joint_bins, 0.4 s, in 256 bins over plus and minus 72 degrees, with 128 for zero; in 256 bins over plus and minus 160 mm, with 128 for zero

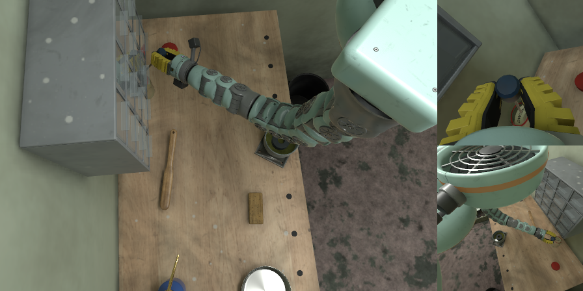R joints 82 4 3 17 -51 -1 -89, 281 -503 1096, 7 -98 -20, -83 5 -55, 23. Torso joints 872. Camera 565 -49 1980, -20 -16 -97, -64 77 1

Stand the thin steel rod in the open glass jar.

139 133 116 122 98 126 122 15 128
